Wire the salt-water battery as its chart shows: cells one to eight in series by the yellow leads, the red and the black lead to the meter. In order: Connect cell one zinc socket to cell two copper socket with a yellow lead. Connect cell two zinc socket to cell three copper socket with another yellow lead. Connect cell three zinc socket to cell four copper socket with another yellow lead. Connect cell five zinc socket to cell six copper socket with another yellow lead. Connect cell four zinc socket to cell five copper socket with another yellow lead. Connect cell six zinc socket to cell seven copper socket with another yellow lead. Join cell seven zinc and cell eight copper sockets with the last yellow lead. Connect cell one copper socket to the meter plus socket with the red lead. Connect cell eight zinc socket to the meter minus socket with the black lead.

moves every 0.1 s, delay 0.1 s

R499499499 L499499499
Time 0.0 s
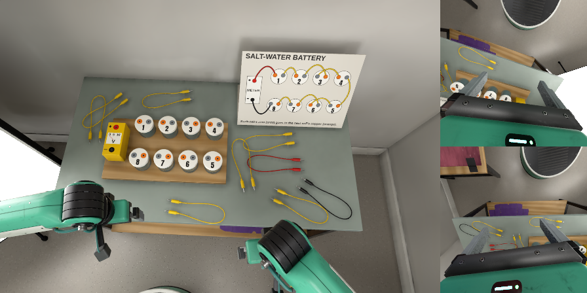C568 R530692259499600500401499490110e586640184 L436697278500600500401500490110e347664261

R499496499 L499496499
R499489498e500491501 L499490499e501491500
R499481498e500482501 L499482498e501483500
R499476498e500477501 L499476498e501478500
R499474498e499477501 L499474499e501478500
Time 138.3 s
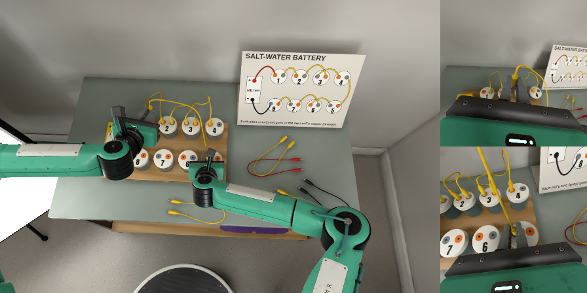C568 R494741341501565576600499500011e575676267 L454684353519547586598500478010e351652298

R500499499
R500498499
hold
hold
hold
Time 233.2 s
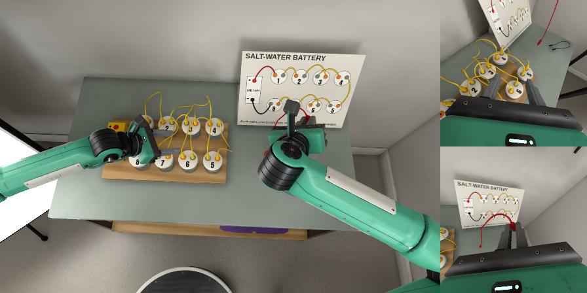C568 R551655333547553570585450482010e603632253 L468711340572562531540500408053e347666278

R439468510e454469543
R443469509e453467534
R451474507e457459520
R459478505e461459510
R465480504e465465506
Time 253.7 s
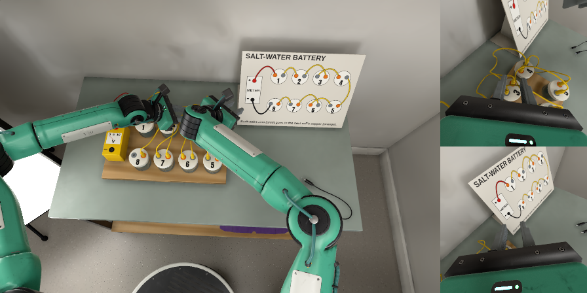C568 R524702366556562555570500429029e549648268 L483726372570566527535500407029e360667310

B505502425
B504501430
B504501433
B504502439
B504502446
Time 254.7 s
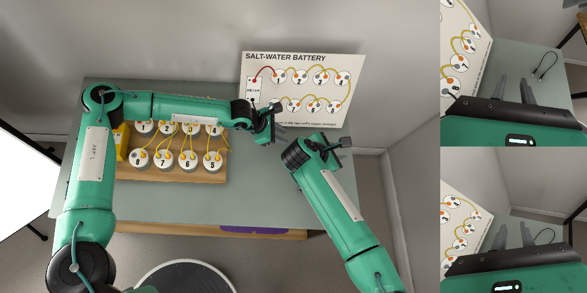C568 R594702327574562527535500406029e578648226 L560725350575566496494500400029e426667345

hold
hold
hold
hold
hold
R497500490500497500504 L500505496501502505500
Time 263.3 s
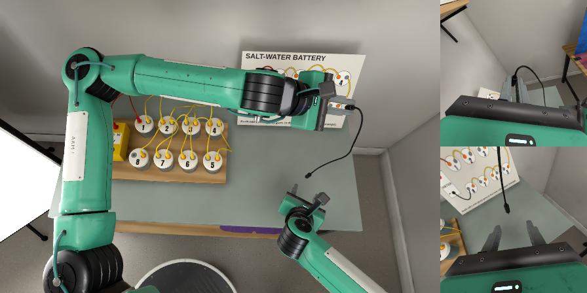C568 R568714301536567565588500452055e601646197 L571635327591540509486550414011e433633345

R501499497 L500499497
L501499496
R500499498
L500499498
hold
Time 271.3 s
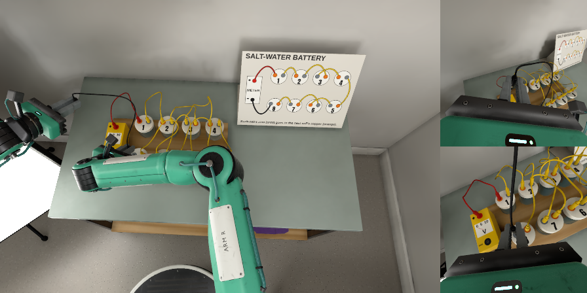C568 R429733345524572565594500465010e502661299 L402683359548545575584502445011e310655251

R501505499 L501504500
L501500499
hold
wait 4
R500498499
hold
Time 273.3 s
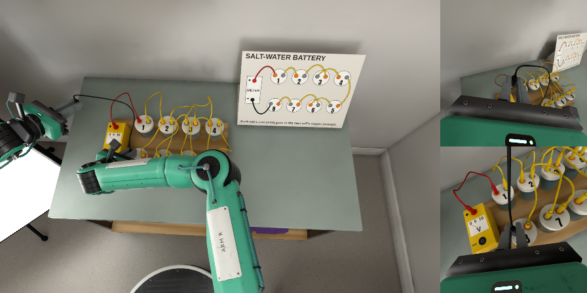C568 R428739345524572565594500465010e500665299 L401684359548545575584500446011e310656251

hold
hold
hold
R501503499
R501507499
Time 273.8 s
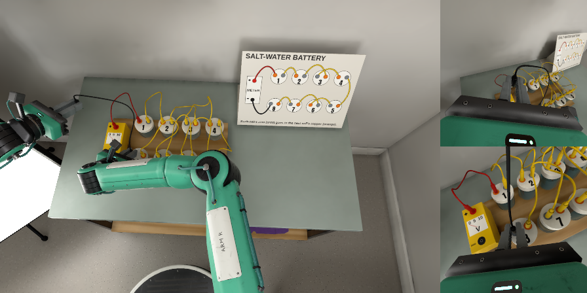C568 R428740345524572565594500465010e500665299 L401684359548545575584500446011e310656251

R501510499
R501512499
R501511499
hold
hold
R501503499
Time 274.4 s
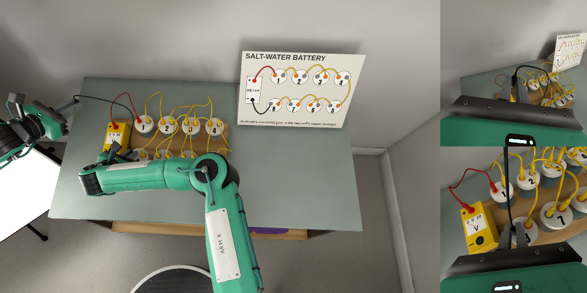C568 R428741344525571566594500465010e499667298 L402684359548545575584500446011e310656251

R501499499
R501498499
hold
hold
hold
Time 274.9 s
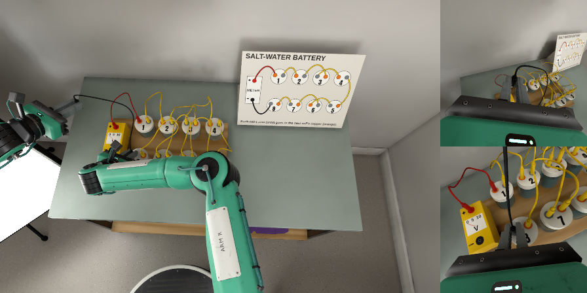C568 R428741345524572565594500465010e500667298 L401684359548545575584500446011e310656251

hold
R501498499500500500510
R501498499500500500509
hold
R500498497
R499496495
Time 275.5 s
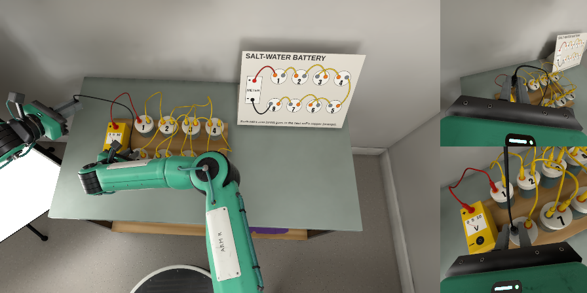C568 R428741345525572565594500465019e500667298 L401684359548545575584500446011e310656251

R499488490
R501478485500500501505
R511472483500502500500e510483503 L502502498
R523471485500504500506e518480503 L503506498
R538478490500508500500e528485504 L506518497500501500500
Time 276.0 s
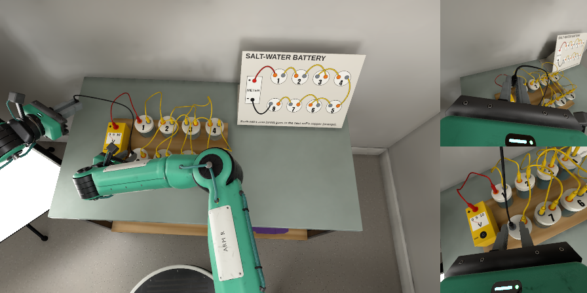C568 R429733339525572565593500464024e503661299 L401685359548545575584500446011e310656251

R550488496500511500500 L509533495500502500500
R547496499500510500500 L510546494500503500500e504525503
R535496500500508500500 L511548493500504500500e505523503
R520500499500505499500 L509549490500503500500e505528501
R508500499 L507546487500502500500e504529498
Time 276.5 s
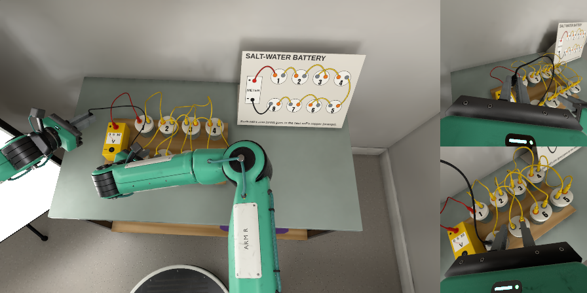C568 R451726336534572560587501450029e519656300 L406704357552546573581500442011e311666252

L504540485e502528494
L502537482500501500500e500527490
L501532483e500524490
L501529487
L501522491
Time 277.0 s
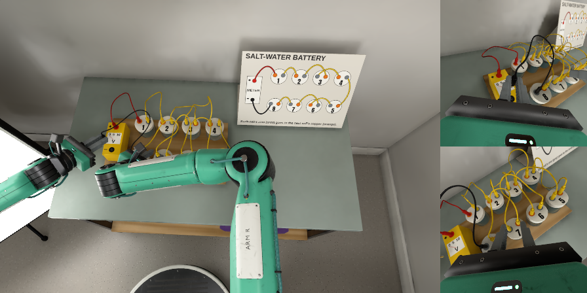C568 R452726336536572560586500448029e520656300 L407726349553545571580500440011e312681247

L501513495e503515495
L501506497
hold
hold
hold
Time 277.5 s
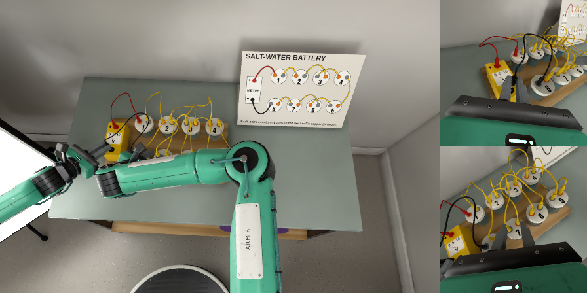C568 R452726336536572559586500448029e520656300 L407733347554545571580500440011e312688244

hold
L500499499
hold
hold
hold
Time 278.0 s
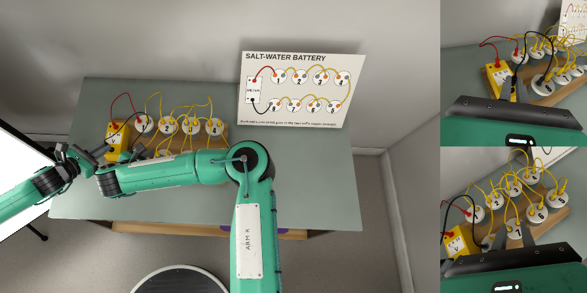C568 R452726336536572559586500448029e520656300 L407734347554545571580500440011e312688244

hold
L500502499
L500505499e502508499
L501506499e503511498
L501506499
L501506499
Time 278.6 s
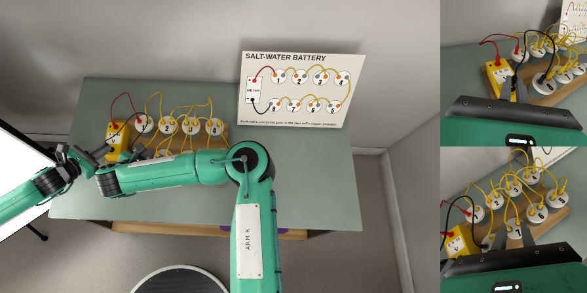C568 R452727336536572559586500448029e520656300 L407736347554545571580500440011e313690243

L501504499
L501503499
hold
hold
hold
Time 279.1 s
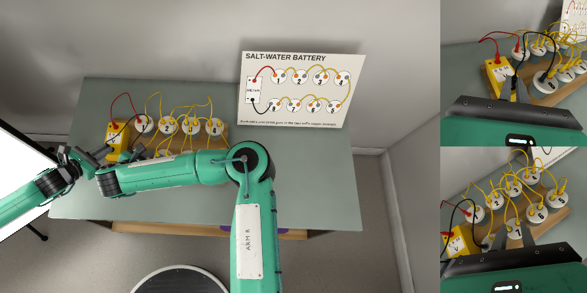C568 R452726336536572560586500448029e520656300 L407738347554545571580499440011e313692243

L501505499
L501509499e504510499
L501511499e505512498
L500511499e505510499
Le504506501
L501510499
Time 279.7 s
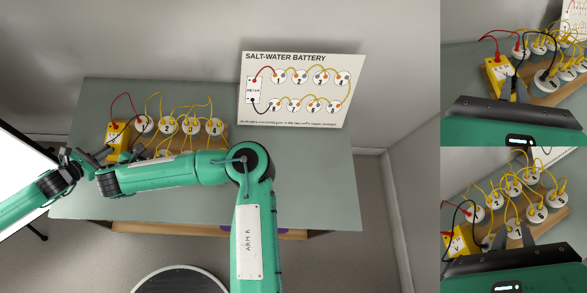C568 R452726336536572560586500448029e520656300 L407740347554544572580500440011e315697241

L501506499
hold
hold
L501502499
L501498499
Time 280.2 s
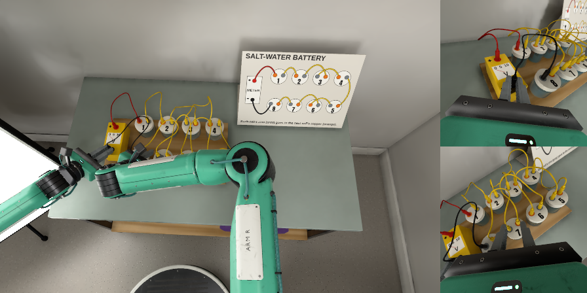C568 R452726336536572560586500448029e520656300 L407740347554544572580500440011e315697241

hold
hold
hold
hold
hold
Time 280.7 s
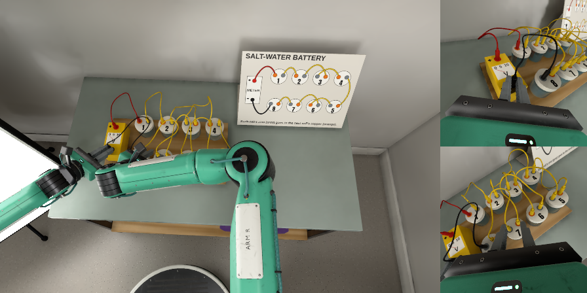C568 R452726336536572559586500448029e520656300 L407740347553545571580500440011e314696241

L500497499501500500510
L500497499501500500508
hold
hold
R501498499500500500505
R503492494 L500499497
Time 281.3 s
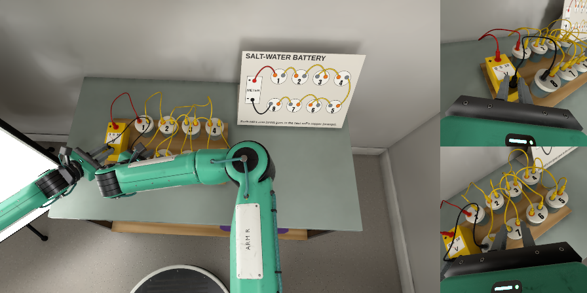C568 R452726336536572559586500448029e520656300 L407740347553545572580500440019e314696241

R505484488500500500513 L497496493500500500505
R507470479 L493488488
R509458472500500500509e509468498 L491478483500500500508
R510454468e503443494 L491463482e484475491
R511455467500500500504e500435490 L495452481500500500510e484469493
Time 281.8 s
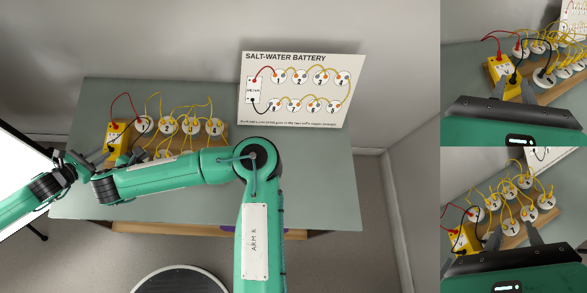C568 R455714328535572560586500449051e523647300 L403735342553545572580500440032e310693237

R509463474e500449489 L501446481
R507474482e499464490 L507443480500500500510
R505487491e498481494 L510445481
L510449482500500500503
L508461486
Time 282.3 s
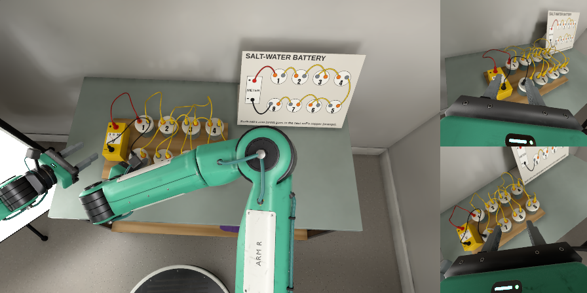C568 R458697316535572560586501449055e524623295 L404706332553545572580500441052e303678233

L506476491
L503488495
hold
L501499499
hold
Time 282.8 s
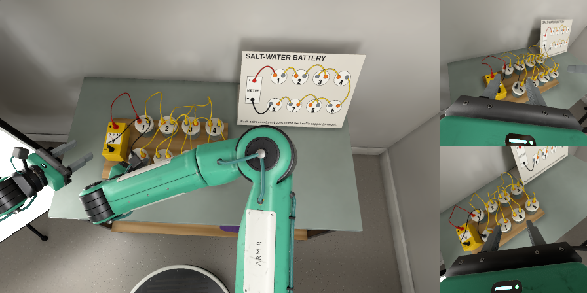C568 R458697316535572559586500449055e523623295 L406695328553545572580500441055e302674233

hold
hold
hold
hold
hold
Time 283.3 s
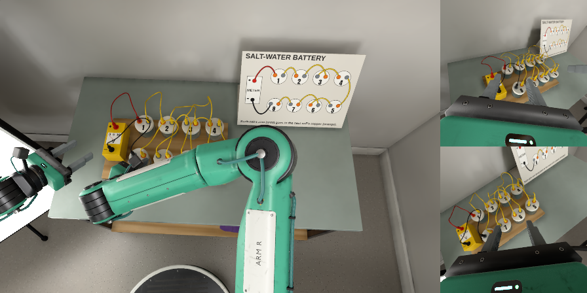C568 R458697316535572559586500449055e523623295 L406695328553545572580500440055e302674233

hold
hold
hold
hold
hold
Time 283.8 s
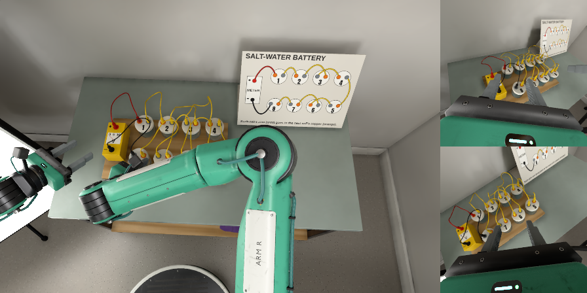C568 R458697316535572559586500449055e523623295 L406695328553545572580500440055e302674233

done
